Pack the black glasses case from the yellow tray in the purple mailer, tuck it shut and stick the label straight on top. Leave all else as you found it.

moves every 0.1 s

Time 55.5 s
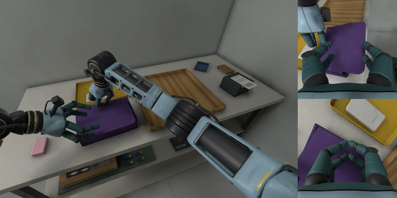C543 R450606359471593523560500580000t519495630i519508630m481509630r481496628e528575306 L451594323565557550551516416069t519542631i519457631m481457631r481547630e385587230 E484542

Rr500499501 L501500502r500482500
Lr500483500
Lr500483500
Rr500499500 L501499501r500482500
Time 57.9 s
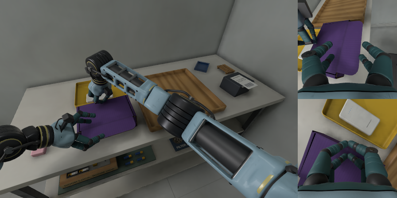C543 R447608366472593525568500574000t519495630i519508630m481507630r481494630e522568305 L454604321561555557551528418069t519542631i519457631m481457631r481540631e385589224 E484542

R502502500500500500500m500497499 Lr500505500
L501500500r500501500
hold
hold
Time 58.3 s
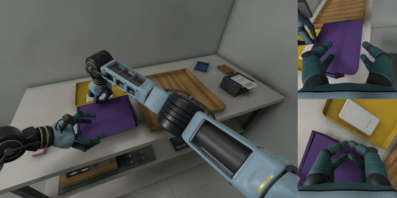C543 R448608366472593525568500574000t519495630i519508630m481507630r481494630e522567305 L454605321561555557550529419069t519542631i519457631m481457631r481543631e385590224 E484542

Rm500497499
hold
L501500500
L501500501
Ri500497499
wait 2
L501498500
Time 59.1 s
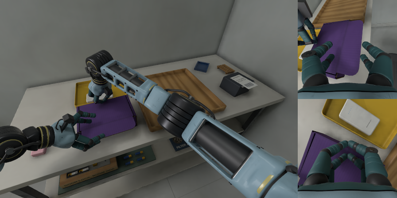C543 R448608366472593525568500574000t519495630i519508630m481507630r481494630e522567305 L454605322561555557550529419069t519542631i519457631m481457631r481543631e385590224 E484542

L501497500499500500500
L501494500499501500500
L501493501499502500500
L500493504499502500500
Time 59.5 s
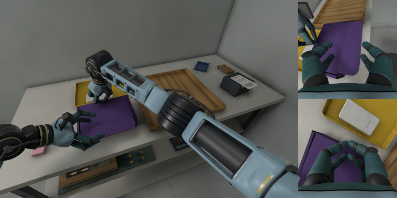C543 R448608366472593525568500574000t519495630i519508630m481507630r481494630e522567305 L454603322562555556550528418069t519542631i519457631m481457631r481543631e385589225 E484542

L499495507
L499498509500501500500
L498501509
L499505506502500501500
